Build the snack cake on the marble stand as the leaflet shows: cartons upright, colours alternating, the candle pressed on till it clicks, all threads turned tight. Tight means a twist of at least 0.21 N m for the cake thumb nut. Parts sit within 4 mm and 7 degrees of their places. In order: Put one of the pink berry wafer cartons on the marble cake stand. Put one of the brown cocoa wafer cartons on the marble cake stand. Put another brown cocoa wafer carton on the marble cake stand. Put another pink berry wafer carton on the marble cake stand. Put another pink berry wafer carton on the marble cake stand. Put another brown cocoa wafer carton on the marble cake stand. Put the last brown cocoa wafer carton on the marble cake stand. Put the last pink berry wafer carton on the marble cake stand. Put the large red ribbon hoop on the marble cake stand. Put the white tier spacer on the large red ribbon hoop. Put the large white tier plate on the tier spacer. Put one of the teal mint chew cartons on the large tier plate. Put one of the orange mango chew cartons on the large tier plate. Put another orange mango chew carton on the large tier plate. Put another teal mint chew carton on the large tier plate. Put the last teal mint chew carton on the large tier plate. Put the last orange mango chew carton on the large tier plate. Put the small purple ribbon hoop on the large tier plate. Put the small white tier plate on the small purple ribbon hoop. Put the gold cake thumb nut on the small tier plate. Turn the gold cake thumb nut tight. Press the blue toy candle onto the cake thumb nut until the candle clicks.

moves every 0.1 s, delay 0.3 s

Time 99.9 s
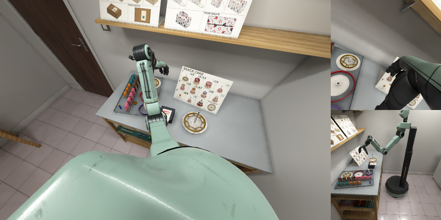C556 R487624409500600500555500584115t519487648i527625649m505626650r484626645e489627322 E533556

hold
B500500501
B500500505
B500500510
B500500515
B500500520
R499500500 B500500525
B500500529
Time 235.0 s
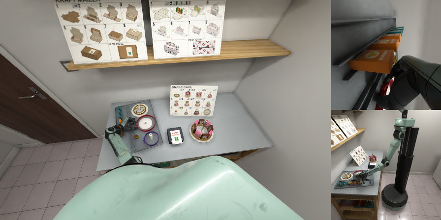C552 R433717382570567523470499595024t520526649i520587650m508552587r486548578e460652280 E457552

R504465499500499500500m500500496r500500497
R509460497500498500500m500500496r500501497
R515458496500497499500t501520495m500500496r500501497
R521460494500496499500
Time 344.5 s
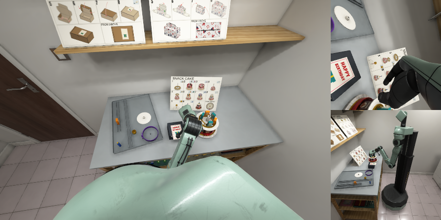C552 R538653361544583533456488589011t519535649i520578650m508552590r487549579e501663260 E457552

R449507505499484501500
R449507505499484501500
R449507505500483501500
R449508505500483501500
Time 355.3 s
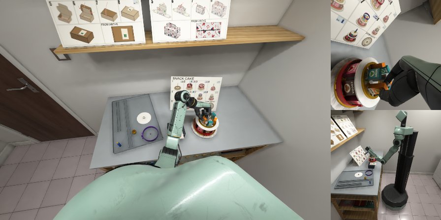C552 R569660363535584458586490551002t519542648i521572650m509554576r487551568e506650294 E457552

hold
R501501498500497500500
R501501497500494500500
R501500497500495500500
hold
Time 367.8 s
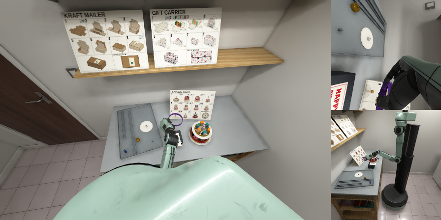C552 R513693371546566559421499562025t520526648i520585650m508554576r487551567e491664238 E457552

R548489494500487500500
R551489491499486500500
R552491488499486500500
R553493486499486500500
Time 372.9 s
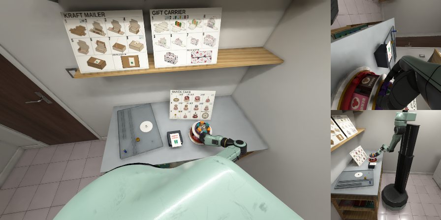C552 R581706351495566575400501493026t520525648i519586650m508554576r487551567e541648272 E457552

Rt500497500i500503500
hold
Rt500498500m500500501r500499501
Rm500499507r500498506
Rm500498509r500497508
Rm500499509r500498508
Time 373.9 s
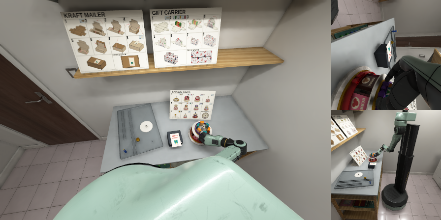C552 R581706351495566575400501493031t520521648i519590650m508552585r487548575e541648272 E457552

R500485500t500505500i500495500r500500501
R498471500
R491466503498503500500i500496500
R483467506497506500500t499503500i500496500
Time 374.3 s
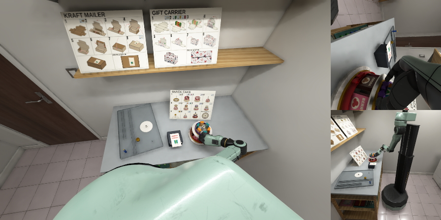C552 R581706351495566575400501493031t520521648i519591650m508552589r487548579e541648272 E457552

R472478509495509500500t500499500i500499500
R462491512494512501500
R456500514493515501500t500502500i500499500
R455503514493515502500t500505499i500495499m500500499r500500499
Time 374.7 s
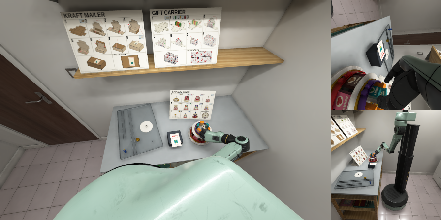C552 R577692352499568573400502497024t520526648i520586650m508552590r487549580e535651270 E457552

R455504514493515502500t501512498i502488498m500500497r500500497
R456506514493516502500t500500501i500500501m499500500r500499500
R456507514493515503500t500501500i500500501r500500501
R455508515493515504500t499496501i499505501
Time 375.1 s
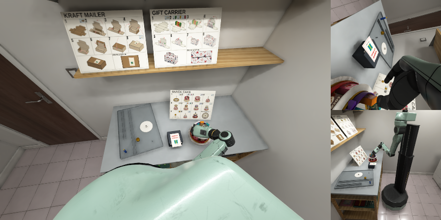C552 R560691357513576564402501518021t520528648i520584650m508552590r487549580e518659266 E457552

R455509515493516504500
R456509515494515504500
R456510514494515505500
R456510515494516505500t500499500
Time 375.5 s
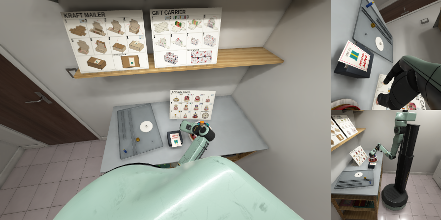C552 R541694363524584549409502542017t520531648i520581650m508552589r487548579e505662261 E457552

R456511515495515506500
R457511515495515506500
R456512515495516507500
R456513515495516507500
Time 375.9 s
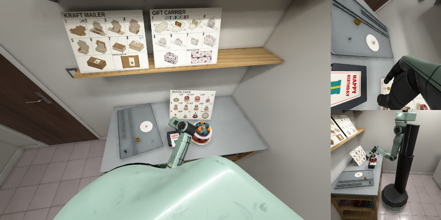C552 R522699369529590533422502563019t519529649i520583650m508552589r487549579e499663258 E457552

R457513515496515507500
R457513515496515508500
R457514514497516508500
R457514515497516508500
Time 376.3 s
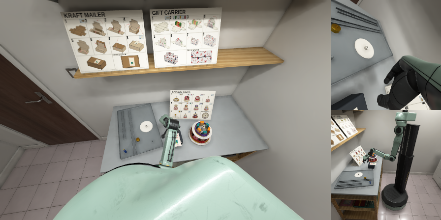C552 R503704375526595518440501580020t519529648i520583650m508552589r487549579e495663260 E457552

R457515514497515508500
R457516514498516509500
R457518514499516509500
R458517514499515508500
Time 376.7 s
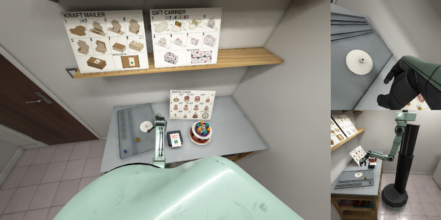C552 R483710381518598507461501592020t519529648i520583650m508552589r487549579e492662266 E457552

R463518511499513507500
R470519509500511506500
R482514506501507504500
hold
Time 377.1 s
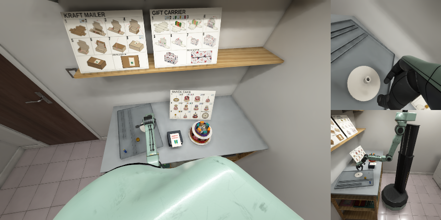C552 R464718387506600500484501599020t519529648i520583650m508552589r487549579e487660273 E457552

R500500500
R500500499500500501500
hold
hold
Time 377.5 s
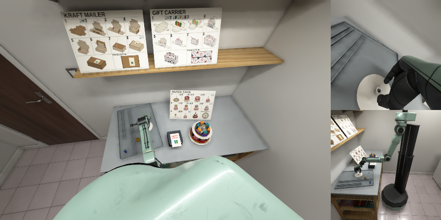C552 R455724390501600500495500600020t519529648i520583650m508552589r487549579e484659277 E457552

R500506501
R499515501
R499517501
R499514500
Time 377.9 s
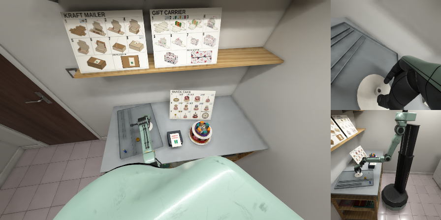C552 R455724389500600500495500600020t519529648i520583650m508552589r487549579e484659277 E457552

R500509500
hold
hold
Ri500499500
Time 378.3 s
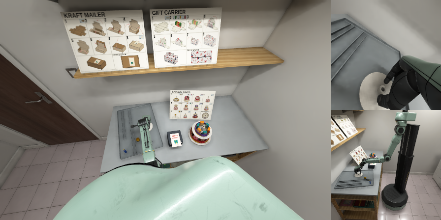C552 R454730390500600500495500600020t519529648i520583650m508552589r487549579e483658278 E457552

Rt500504500i500496500
Rt500505500i500495500
Ri500495500
Rt500504500i501494500
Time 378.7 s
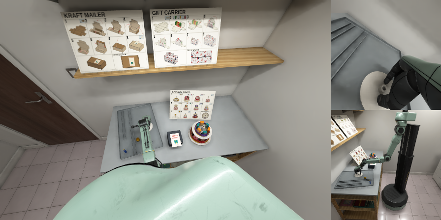C552 R454731390500600500495500600019t519529648i520582650m508552589r487549579e483658279 E457552

Rt500504500i501494500
Ri501494500
Rt500499500i500494500
Ri500494500
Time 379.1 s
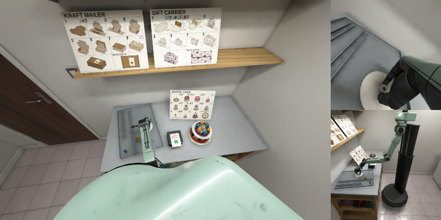C552 R454731390500600500495500600011t520535648i521576650m507552589r487549579e483658278 E457552

Rt500505499i500495498
Rt501513497i501492496m501500497r500500497
Rt501519495i502487495m501500496r500500496
R500500500t501517496
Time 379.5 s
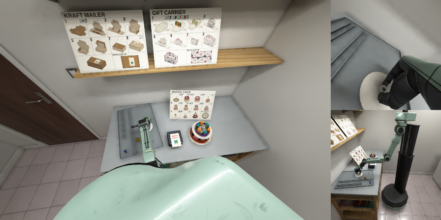C552 R454731390500600500495500600009t519533649i521571651m507552589r487549579e483658278 E457552

R503491499m500500496r500500497
R509479498t502514496m500500496r500500497
R522472497i503485495m500500496r500500497
R536473495500501500500m500500496r500501497
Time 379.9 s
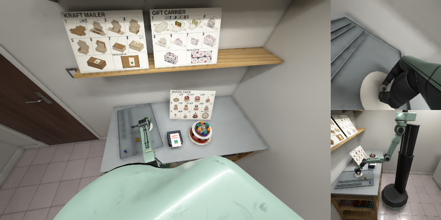C552 R455730390500600500495500600005t519537648i521572650m508552586r487549576e483658278 E457552

R544475493
R547476493500501500500t503514496m500500496r500501497
R547477492
R547477492m500501497r500501497
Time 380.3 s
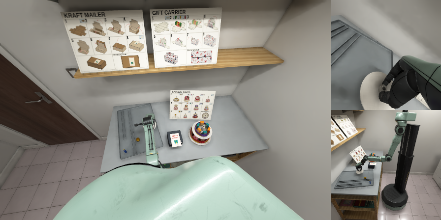C552 R467719388500600500496500600005t518538648i522571650m508552580r487549572e487660274 E457552

R548477492
R548478493499501499500
R548479493
R548478493500501500500
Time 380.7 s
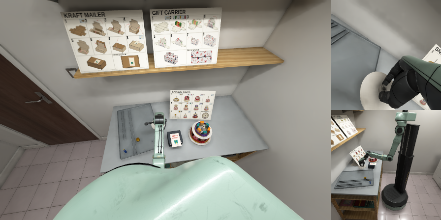C552 R487709384499600501496499600006t519538648i522571650m508553576r487550568e492661268 E457552

R548478492500501500500
R548480492
R549480493t504514496i501486495m500501500r500501500
R549480492499501499500
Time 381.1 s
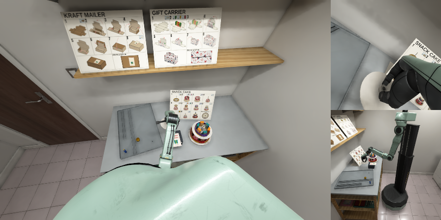C552 R508699381499600501498499600006t519538648i522571650m508553576r487551568e497661268 E457552

R548481492
R548482492500501500500
R549482492500501500500
R549482492
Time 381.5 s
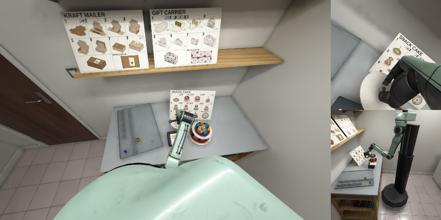C552 R530690377500600501499499600006t520537648i521571650m508554576r487552568e503660271 E457552

R550484492
R550486492500501500500
R549488491
R548491491499501499500
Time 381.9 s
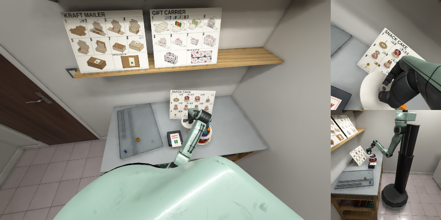C552 R552683374500600501499499600006t520537648i521571650m508554576r487552568e512658275 E457552

R541499493
R532508495500501500500
R519509497
R506504498
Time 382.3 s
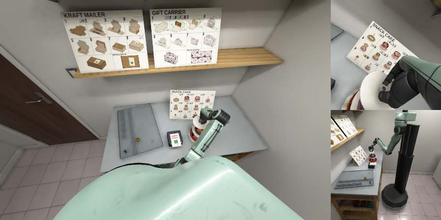C552 R574678370500600501501499600006t520537648i521571650m508554576r487552568e524653280 E457552

hold
R499499500
R499499500500500499500
R500500500
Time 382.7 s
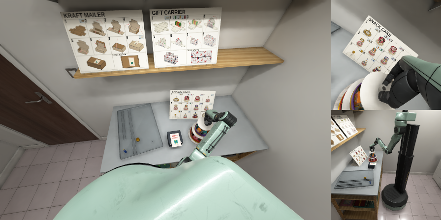C552 R581681369499600501501499600006t520537648i521571650m508554576r487552568e528651280 E457552

R500502500
R500508500500501499500
R500513500
R499513499
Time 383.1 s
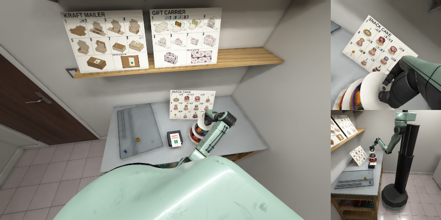C552 R581681369500600501501499600006t520537648i521571650m508554576r487552568e528651280 E457552

R500509499
hold
R500501500
hold
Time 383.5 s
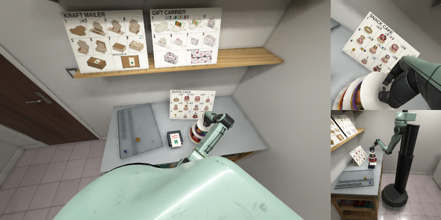C552 R581686369501600501502499600006t520537648i521571650m508554576r487552568e527652279 E457552

hold
R500506500501500499500
R500512499
R499512499501499500500
R500508500
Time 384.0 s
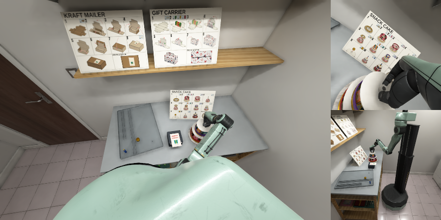C552 R581687369501600501502499600006t520537648i521571650m508554576r487552568e526652279 E457552

R500505500
hold
hold
Rt502511497i502489497
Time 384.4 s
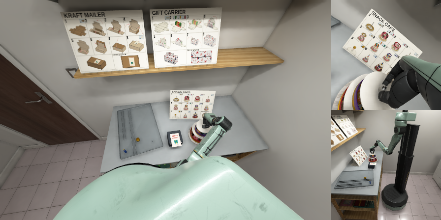C552 R581692369501600502501498600006t520537648i521571650m508554576r487552568e525653278 E457552

Rt501504499i501496499
Rt500499500i500501500
hold
Rt500499500
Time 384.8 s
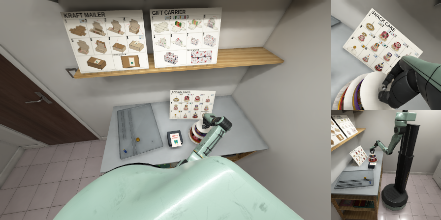C552 R581692369501600502501498600007t520537648i521572650m508554576r487552568e525653277 E457552

Ri499500500
Rt500497500i499503500
Rt501493500i499509499m500498503r500499503
Rt500492500m500499504r500499506
Rt500493500i499505500m500499509r500499506
Rt500498500m499501506r500499506
Rt500501500m499501505r500499505
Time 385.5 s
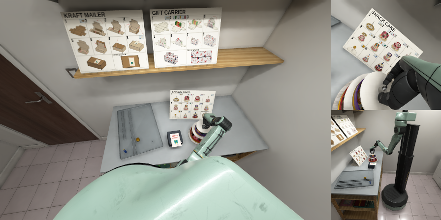C552 R581692369501600502501498600014t520532648i521577650m509554577r487551568e525653277 E457552

Rm500500503r500498505
Ri500499500m500499505
Rt500506499i501494499m500499503r500500501
R499498500t500508499i501492498m500500499r500500498
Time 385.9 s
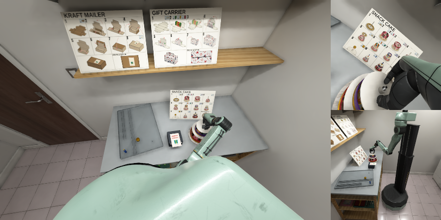C552 R581692369501600502501498600022t520527648i520583650m508553585r487550577e525653277 E457552

R499485500t500504499i500496499m500500499
R496474499t500496501i499506501m500500501r500500501
R479482498t500491501i499511501
R460497496t500492501i499509501m500500502
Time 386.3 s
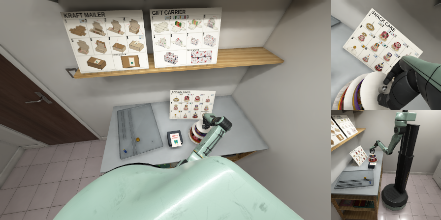C552 R581692369501600502501498600013t520533648i521577649m508552588r487549579e525653277 E457552

R450507495499501500500
R448511495
R449513495499500501500
R451513495
